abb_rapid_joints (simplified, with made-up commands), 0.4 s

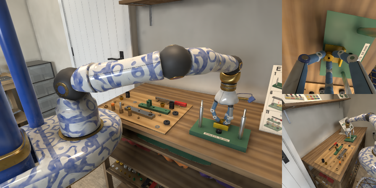R joints 56 76 66 62 -66 76 -171, 591 -286 50, 0 1 -100, -99 15 0, 22, tips 0 -19 148, 16 10 147, -17 10 147. Torso joints 537. Base. Camera -104 -559 464, 59 72 -38, 76 -65 -6
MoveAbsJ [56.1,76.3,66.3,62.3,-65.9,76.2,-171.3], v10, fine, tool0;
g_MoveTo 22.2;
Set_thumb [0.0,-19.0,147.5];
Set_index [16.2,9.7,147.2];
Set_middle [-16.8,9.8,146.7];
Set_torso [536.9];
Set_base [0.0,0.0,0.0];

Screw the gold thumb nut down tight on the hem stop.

MoveAbsJ [55.9,76.0,65.8,62.3,-65.5,75.9,-167.6], v10, fine, tool0;
g_MoveTo 4.2;
Set_thumb [0.0,-6.6,142.3];
Set_index [2.6,1.8,140.1];
Set_middle [-4.2,2.8,140.5];
Set_base [0.0,-0.1,0.0];
